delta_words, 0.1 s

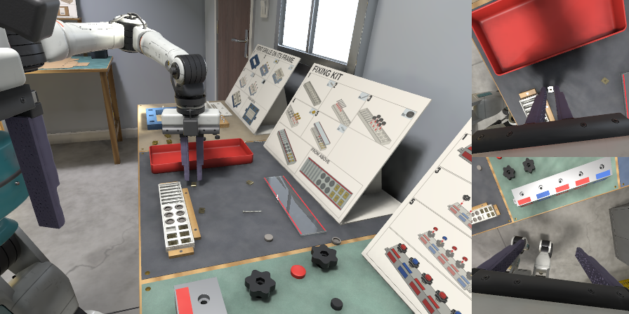R -198 198 189, 0 100 0, -16 0 -99, 128. L -97 381 674, 0 100 0, 100 0 9, 19. Base. Camera 412, 1 44 90, 100 -3 0

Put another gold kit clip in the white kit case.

R right 0 L right 1 down 10 cw 1 B500500500
